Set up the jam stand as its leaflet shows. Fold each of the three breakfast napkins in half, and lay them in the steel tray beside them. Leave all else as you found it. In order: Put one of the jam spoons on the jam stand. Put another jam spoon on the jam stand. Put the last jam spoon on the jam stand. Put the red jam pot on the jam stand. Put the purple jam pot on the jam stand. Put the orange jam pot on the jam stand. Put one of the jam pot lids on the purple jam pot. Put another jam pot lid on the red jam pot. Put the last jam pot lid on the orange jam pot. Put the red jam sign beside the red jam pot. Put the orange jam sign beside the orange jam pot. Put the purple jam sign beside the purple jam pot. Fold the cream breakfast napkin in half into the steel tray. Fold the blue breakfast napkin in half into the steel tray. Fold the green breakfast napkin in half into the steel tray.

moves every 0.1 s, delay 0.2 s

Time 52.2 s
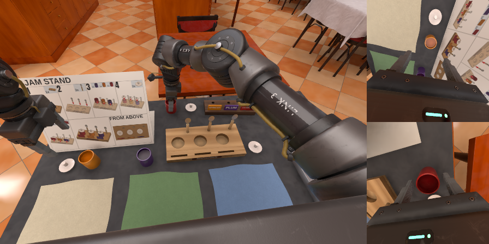C552 R480635384492600499488500599074e523547336 L407595308500600501489499599080e361504273 E493553

R500500500500500500495
hold
hold
R500499500500500500495
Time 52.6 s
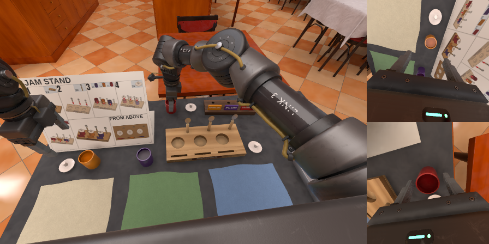C552 R480635385492600499488500599074e523547336 L407595308500600501489499599080e361504273 E493553

hold
R500500500500500500495
hold
R500500500500500500495
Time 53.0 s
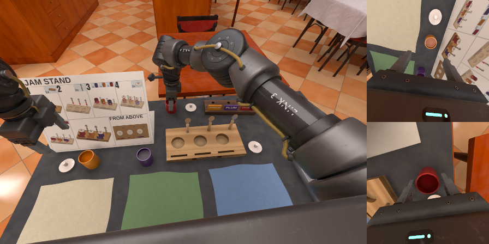C552 R480634385492600499488500599064e523547336 L407595308500600501489499599080e361504273 E493553

hold
R501500500500500500495
hold
R501500500500500500495
